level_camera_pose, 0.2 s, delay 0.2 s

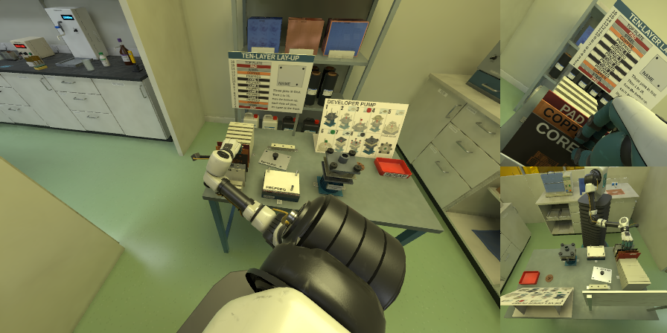R -91 553 619, 7 88 47, 15 -48 87, 0, tips 15 40 125, 21 52 125, 4 53 125, -13 54 123, -28 52 109. Base. Head -52 46. Camera 706, 0 72 70, 100 0 0
R477638405507588547515452587000t500500500i500500500m500500500r500500500l500500500 B500500500 E500500

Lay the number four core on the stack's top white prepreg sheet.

R477634405507592539515460590000t505537478i498480490m500491495r502491496l500498500
